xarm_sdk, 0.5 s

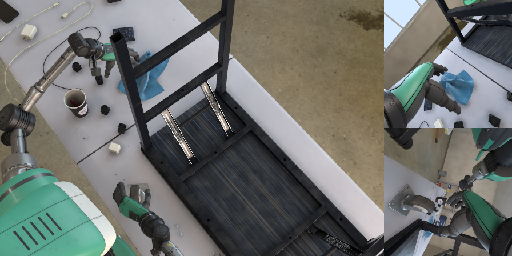R 348 85 885, 56 68 -48, -75 66 5, 66, tips 15 6 125, 21 87 125, 4 87 125, -12 88 122, -27 90 109. L 567 468 927, 1 -1 -100, -97 26 -2, 96, tips 15 12 123, 21 -106 124, 4 -106 125, -12 -107 122, -28 -104 102. Camera 247 -386 2340, 24 33 -91, 79 -61 -2
right.set_servo_cartesian([348.1, 84.6, 885.3, 173.8, 60.9, -136.6])
right.set_gripper_position(585)
right.move_thumb(15.3, 6.2, 124.5)
right.move_index(21.0, 87.1, 125.3)
right.move_middle(4.1, 87.4, 125.3)
right.move_ring(-12.4, 88.2, 121.7)
right.move_little(-27.4, 90.3, 108.9)
left.set_servo_cartesian([566.9, 468.5, 926.8, -179.1, -0.3, -105.2])
left.set_gripper_position(850)
left.move_thumb(15.1, 12.0, 123.1)
left.move_index(21.1, -105.7, 124.2)
left.move_middle(4.0, -106.2, 125.3)
left.move_ring(-12.5, -106.9, 121.5)
left.move_little(-28.1, -104.4, 102.2)

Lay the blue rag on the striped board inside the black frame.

right.set_servo_cartesian([343.9, 91.9, 880.2, 179.4, 62.1, -126.8])
right.set_gripper_position(590)
right.move_thumb(15.2, 6.1, 124.5)
right.move_index(21.0, 86.9, 125.9)
right.move_middle(4.1, 87.2, 125.3)
right.move_ring(-12.4, 88.0, 121.7)
right.move_little(-27.4, 90.2, 109.1)
left.set_servo_cartesian([644.8, 504.5, 860.9, -178.5, 0.2, -109.4])
